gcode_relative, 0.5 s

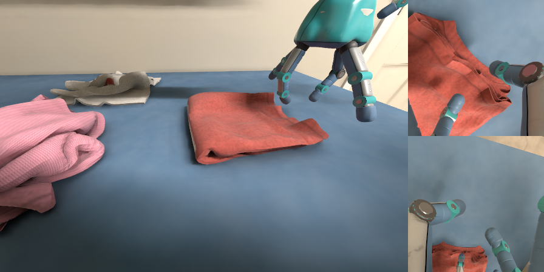R 490 -339 164, 0 -1 -100, -96 30 -1, 34, tips 0 -24 123, 91 0 113, 0 24 123, -96 0 109. L 425 -125 56, -1 0 -100, 33 -94 0, 42, tips 0 27 123, 96 0 108, 0 -28 123, -96 0 108. Base. Head 9 37. Camera 164 13 147, 79 12 -61, 15 -99 0

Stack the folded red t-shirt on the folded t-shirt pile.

T1 G91 G1 X-0.7 Y-0.3 Z-0.7 A0.2 B-0.2 C-0.2 S33.7
T2 G91 G1 X-0.1 Y1.3 Z-5.4 A0.5 B0.2 C0.1 S41.6
